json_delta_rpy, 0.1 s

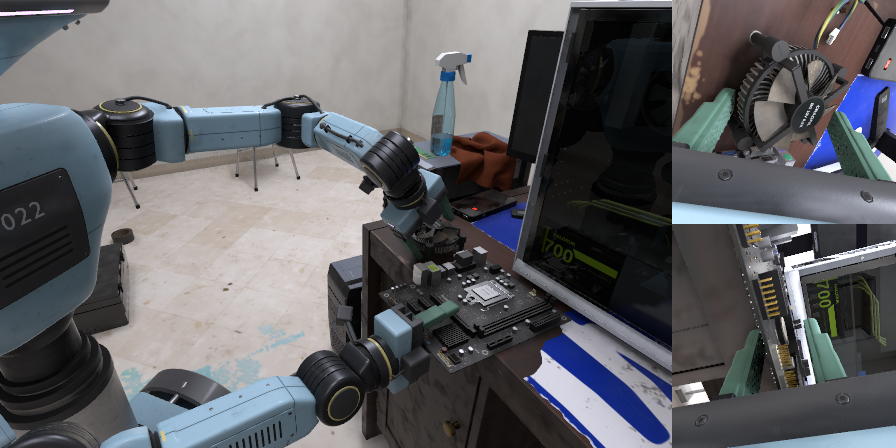R 575 243 4, 58 82 1, -1 -1 100, 36. L 514 431 40, 29 48 -83, 44 70 56, 85. Camera 608 -245 431, -34 80 -48, 92 38 -3

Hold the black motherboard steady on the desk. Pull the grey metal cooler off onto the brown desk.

{"right": {"position": {"x": -6.5, "y": -8.9, "z": 0.2}, "grip": 0.46}, "left": {"position": {"x": -2.5, "y": -4.5, "z": 10.8}}}
